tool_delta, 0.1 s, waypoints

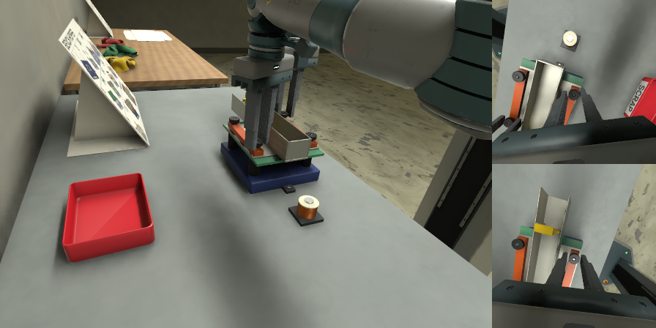R 116 262 709, 0 100 -1, 87 0 50, 33. L 42 261 537, -1 100 0, -63 0 -77, 33. Base. Camera 1175, 4 51 86, 100 -7 0

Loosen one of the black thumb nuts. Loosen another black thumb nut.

R500499500500500500500 L500501500500500500500 B500500500
